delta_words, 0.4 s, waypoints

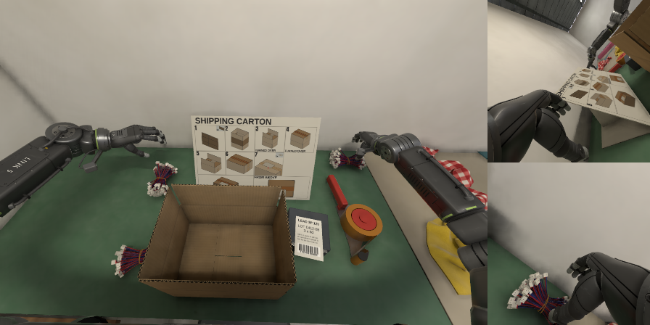R 429 497 504, 4 96 27, 12 -28 95, 64, tips 13 1 105, 18 78 105, 3 78 105, -10 78 102, -23 78 91. L -284 413 423, 44 84 32, -80 53 -28, 64, tips 13 -1 105, 18 -78 105, 3 -78 105, -11 -78 102, -23 -78 91. Base. Camera 1398, 0 75 66, 100 0 0

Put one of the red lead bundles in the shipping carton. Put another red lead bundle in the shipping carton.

R right 0 open 1t500500500m500499500r500500500l500502499 L left 48 down 83 near 14 tipnear 4 cw 15 tipleft 24t500500500m500501500r500500500l500498499 B500500500
